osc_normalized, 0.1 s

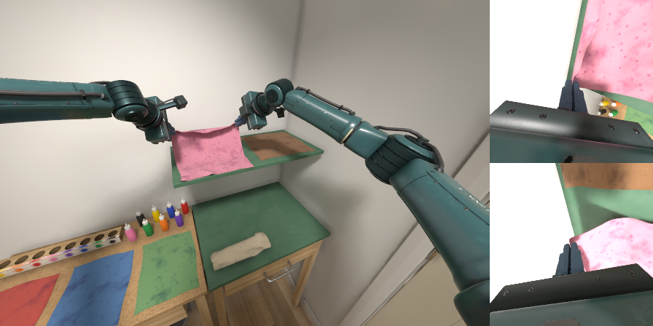R 709 -121 1287, 72 41 -56, -58 -10 -81, 2. L 665 110 1286, 81 -13 -57, -58 -10 -81, 2. Base. Head -12 30. Camera 118 -19 1460, 85 -18 -50, -21 -98 0

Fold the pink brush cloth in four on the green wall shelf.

[-0.014, -0.006, -0.010, -0.001, -0.008, 0.001, 1.00, -0.013, -0.004, -0.009, 0.000, -0.001, 0.007, 1.00, 0.000, 0.000, 0.000, 0.000, 0.000]
